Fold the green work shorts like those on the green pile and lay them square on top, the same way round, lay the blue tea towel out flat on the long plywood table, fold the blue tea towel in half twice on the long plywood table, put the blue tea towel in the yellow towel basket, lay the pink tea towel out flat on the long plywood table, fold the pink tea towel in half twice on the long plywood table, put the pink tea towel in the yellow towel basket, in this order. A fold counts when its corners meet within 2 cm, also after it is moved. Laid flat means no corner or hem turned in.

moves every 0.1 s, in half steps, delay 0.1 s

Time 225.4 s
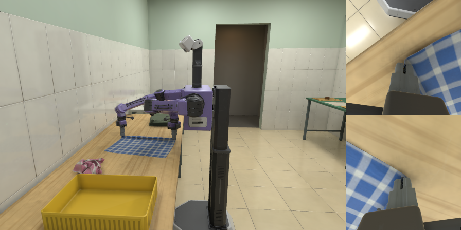C513 R395644679499600499449500586002e472567704 L500644659500600500424500435002e465564587

R506488499502506500500 L494490499500494498500e495504491
R509482497502510500500 L490482496500490498500
R509474495502512500500 L489474494500488500500
R507468493500514500500 L487468492500486500500
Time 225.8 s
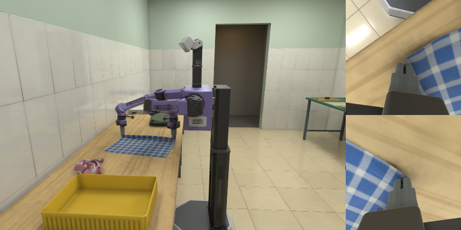C513 R396642679500600500452500588002e473565705 L499642659501600500426501433002e465564586

R504460489500518500500 L488460490500482500500
R503452484500524500500e499478504 L489454484500478500500
R500444478500526498500e495476495 L490444478500474500500
R497434471500528498500e497470493 L491436470500472500500
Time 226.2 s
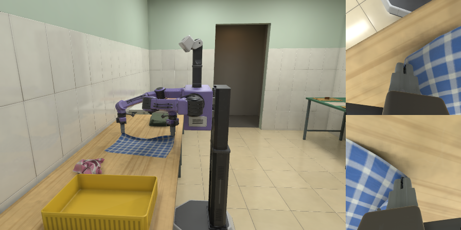C513 R397636677499600500462500592002e473562707 L497636657501600500433501426002e463560584

R496426465500530500500e492466486 L490428464500472500500e490462476
R495422461500528500500 L491422460500472500500e485442457
R496432465500524500500 L494432464500476500500
R497446471500518500500 L495446471498482500500
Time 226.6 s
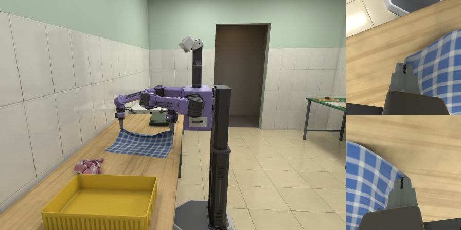C513 R396624671500600500478500597002e472555704 L496624651500600501446501416002e460550577

R499468482 L499468482
hold
hold
hold
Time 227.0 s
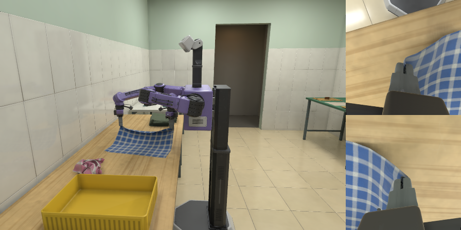C513 R396620669500600500482500598002e471553703 L496620649501600500450500414002e460547575

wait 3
R498494498500502500500 L500494498502498500500
R497488495500504500500 L501488496502494500500
R494474489500510500500 L501474492500490500500
R493462485500514500500 L500462488500486500500
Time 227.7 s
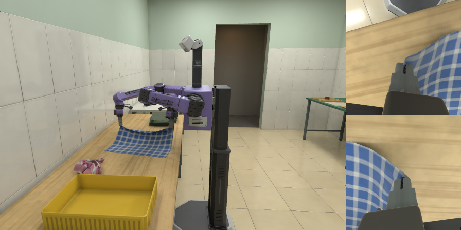C513 R395619669500600500483500599002e471553703 L495619649501600500451501413002e460546574

R492450478500518500500e493482481 L503450484500482500500
R490444476500520500500e492480476 L503444482500478500500
R488440474500522500500e493476472 L503442480500476500500
R488440474500524500500e491476470 L503440480500476500500
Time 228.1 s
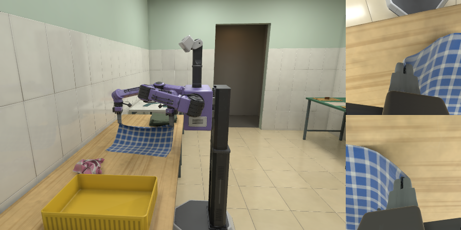C513 R394613666500600500491500600002e470550700 L496613647500600501458501409002e460541572

R488442476500522500500 L503442480498478500500
R490446478500520500500 L503446482498480500500e506464479
R491456482500516500500 L502458486498484500500
R494470489500512500500 L502470490500488500500
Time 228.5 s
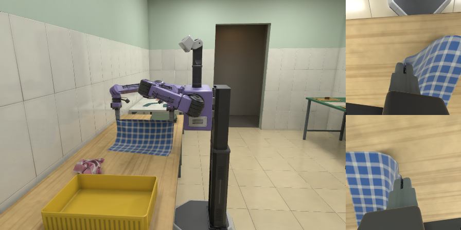C513 R392603662500600500503500600002e469546696 L496603644500600501470501405002e461533568

R495482493 L501482494
hold
hold
hold
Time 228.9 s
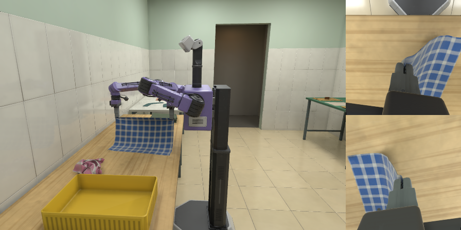C513 R392600661500600500508500600002e469544693 L496600642500600501475501403002e462531567

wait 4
R499498504500502502500 L502498498498502498500
R499492508 L503492496
R499482516500508502500 L498482489498506498500
R500470524500512502500 L493470483498508500500
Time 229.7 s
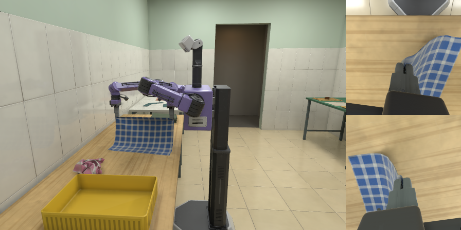C513 R392599661500600500509500600002e469544694 L496599642500600500474500403002e462531567

R501456533500518502500 L486456473500510500500
R501444541500522502500 L481446466500512500500
R504436549500528500500 L475436457500516498500
R507432556502532500500 L470432452498520498500e499486437
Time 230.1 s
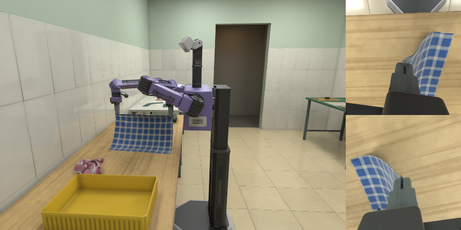C513 R392593665500600499517501599002e470541696 L494593639500600500470500405002e462528562

R510430561502534500500 L462430447498522500500e499490433
R512430563500536500500 L458432446498524500500
R516434564500536500500 L457434444500524500500
R517438564500538500500e521478530 L453438443500524500500
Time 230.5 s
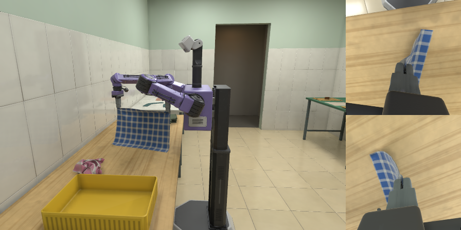C513 R393582675500600500536500593002e474535700 L488581630500600500459500409002e462526549

R520440560500538498500e520476524 L447440440500526500500
R523440557503540496500e519476518 L442442437502528500500
R525442553503542492500 L434442434506530499500
R530442550504544490500 L429444429509532497500
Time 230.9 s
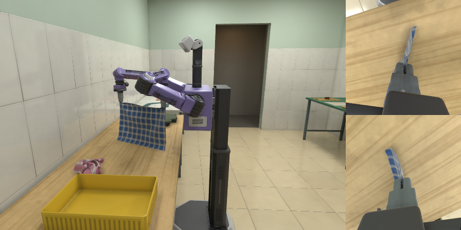C513 R396573683500600500552500585002e476532703 L481573623500600501448501415002e462526540

R535448545502544488500 L425448428511534498500
R540452539502544488500 L423454428511534496500
R545462532500544486500 L424462432511532496500e508544430
R550470527500542486500 L426470435511532496500
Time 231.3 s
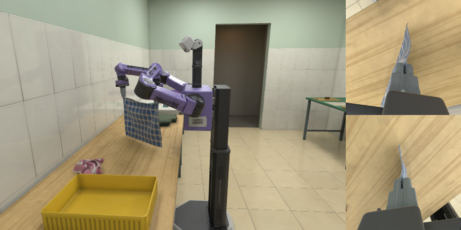C513 R402564691506600500573495569002e480526704 L468564610503600507432507427002e464532524

R560478518500542486500 L432480436511532494500
R569486512500542486500 L440488435511532494500
R583492500499544484500e552474550 L451492433512530492500
R595494492497544483500e562474555 L459494432512530492500
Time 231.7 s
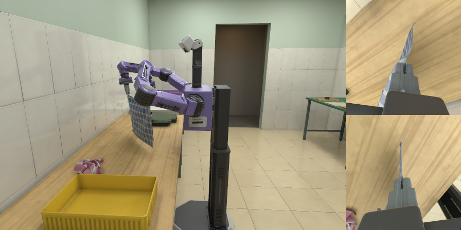C513 R409561694512599499584490553002e484523707 L458561602507599512422513438002e465537518

R604496483495544483500e569476558 L467496431512530490500
R610496476495544483500e573478557 L475496433512530490500
R610498472493542483500e577476550 L484498438510528490500
R609498470493540483500e578472540 L491498444510524490500
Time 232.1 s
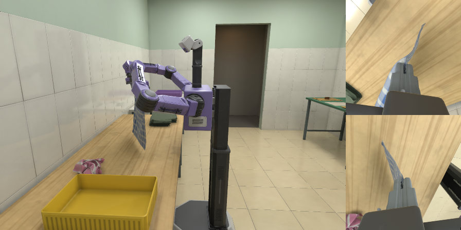C513 R424560692519598493593484532002e494519716 L453560591515597517414521453002e468543510

R604500471493534485500 L498498453508520489500
R600500474494530487500 L503498460508518489500
R595502476494528487500 L508500465508516489500
R593502475492526486500 L513502470506514489500
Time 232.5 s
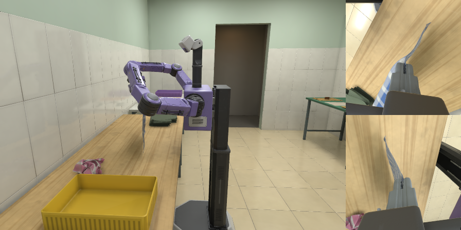C513 R440560688525596485596477514002e506515723 L452560583522595520411528465002e471546505

R592504475492524486500e565510537 L519502473506514489500
R590504475492522488500e562518539 L525504474506512489500
R585504478493520491500e559522536 L528504476506510489500
R578504481493518491500e555522532 L532504479504508490500
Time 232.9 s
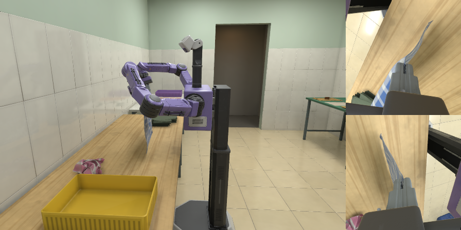C513 R456560684528593477596471500002e519517730 L455560578530593522410535473002e475548500

R568504483495514493500 L531502483503506492500
R555504487495510493500 L529504487503504494500
R540504491e529504509 L522502492
R525502494499504496500e520496501 L515502494501500496500
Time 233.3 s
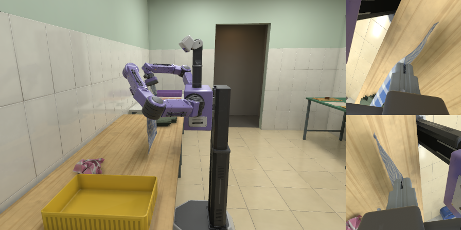C513 R465561681529592473594468494002e524520733 L459561576534591522411539477002e477548498

R515502496
L504500499500500498500
hold
L500500500
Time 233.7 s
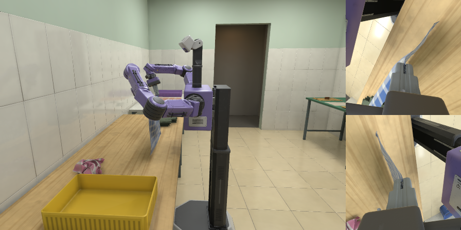C513 R469561681530591471594466492002e527519733 L461561575535591523411540477002e478549497

hold
hold
hold
hold
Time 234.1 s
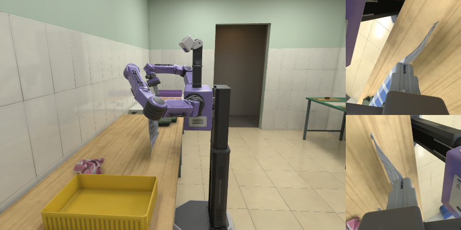C513 R469561681531591471594466492002e527519733 L461561575535591523411540477002e478549497

hold
hold
hold
hold
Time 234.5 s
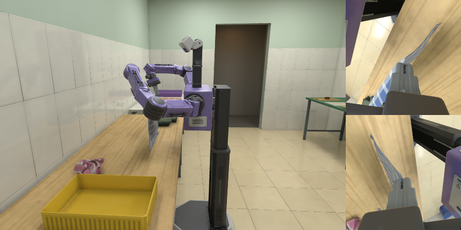C513 R469561681531591471594466492002e527519733 L461561575535591523411540477002e478549497

hold
hold
hold
hold
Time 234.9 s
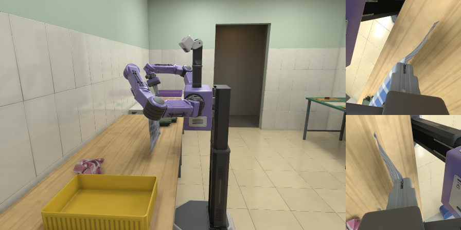C513 R469561681531591471594466492002e527519733 L461561575535591523411540477002e478549497

hold
hold
hold
hold
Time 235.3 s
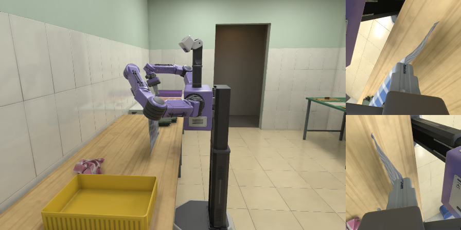C513 R469561681531591471594466492002e527519733 L461561575535591523411540477002e478549497

hold
hold
hold
hold
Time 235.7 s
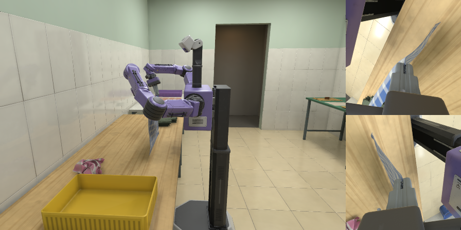C513 R469561681531591471594466492002e527519733 L461561575535591523411540477002e478549497

hold
hold
hold
L498502498
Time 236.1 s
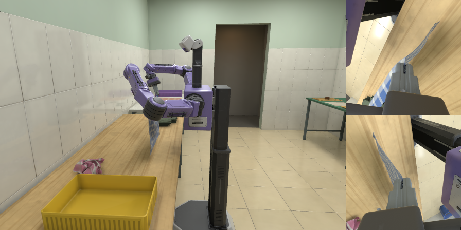C513 R469561681531591471594466492002e527519733 L461561575535591523411540477002e478549497

R498502502 L496506497500498502500
R496510501502500500500 L494516497
R489520502504502501500 L490524498498496502500
R484532501504504499500 L484534499496494501500
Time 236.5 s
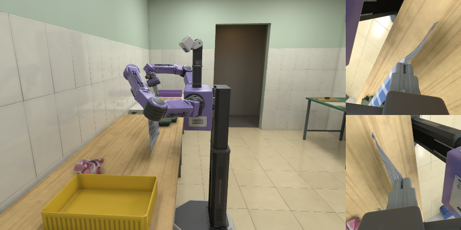C513 R468562681530591472594466492002e527519733 L460562575535591523411540476002e478549497

R475542502506508499500 L476542500494492501500
R467550502508510501500 L467548502492490501500
R459554505510512502500 L457552503491490503500
R448554505511516504500e463502492 L449554503491488505500e483528515
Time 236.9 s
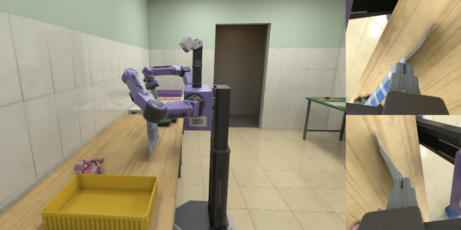C513 R465569681530592473593466488002e524519733 L456569575533592522412539471002e477552497

R440554506511518504500 L441554502491486507500e481528517
R432554507513520504500 L433556503488484508500e478528521
R428558506513522504500 L428558504488482508500e476526522
R426560506513522506500e449484467 L426560506488482508500e477528527
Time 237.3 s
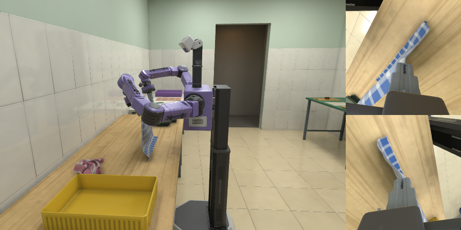C513 R455577682526594477592469477002e518519731 L447577576529594519414534463002e475556499

R424564505513522506500e447472454 L424564505488482508500
R422568507513522506500e443462442 L420568505490482509500
R417572508513524508500e437464432 L418572504490482510500
R413574509515524509500e432468425 L414576506490482510500
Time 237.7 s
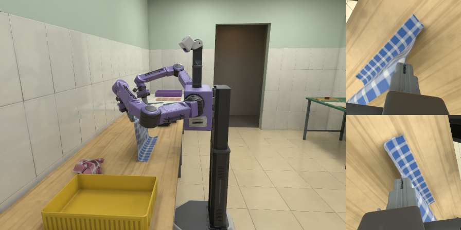C513 R444587683522596480589472464002e509516725 L435587577524596516417529453002e471560504

R409578509515524509500e426478420 L412578505488482510500
R409580509515524509500e422492422 L412580507488482510500
R409582509514524511500 L412582507488482512500
R409582509512524510500 L412584507490482512500
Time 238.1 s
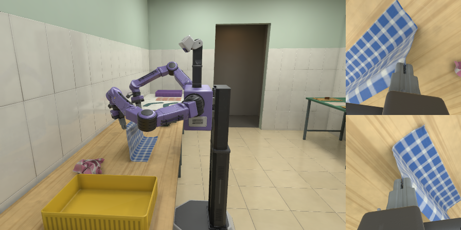C513 R430599684516597485585478451002e498512713 L422599578518598513420522444002e467566510

R412582507512522510500 L414582506490482512500
R413580508510520510500 L416580506492482513500
R418578506510520512500 L418578504492484513500e485542552
R422576507510518512500 L422576505492486513500e487542555
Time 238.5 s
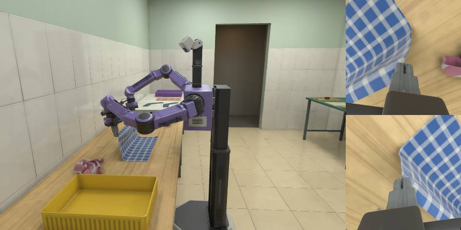C513 R415613685510599490578486440002e483520703 L407613579511599509426514435002e463574519

R424574505510518512500 L424574505492486513500
R426574506510516512500 L428574506494486513500
R426574506508516512500 L428574506494488513500
R428574506509516510500 L430574504494488513500
